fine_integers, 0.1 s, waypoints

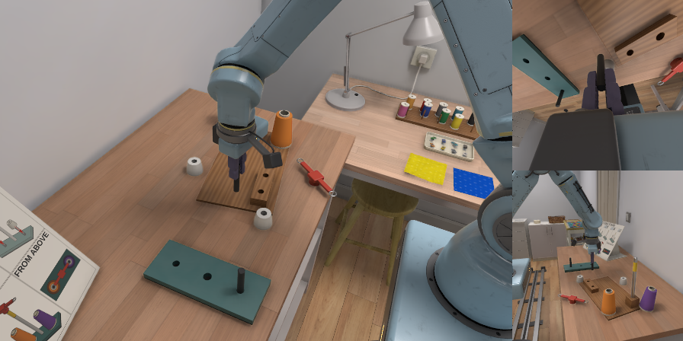R 515 -23 117, 0 0 -100, -16 -99 0, 10. Camera 279 464 587, 28 -70 -65, -91 -41 6
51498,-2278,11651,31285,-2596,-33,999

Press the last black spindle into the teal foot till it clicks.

52825,4822,10633,31282,-2613,-123,21
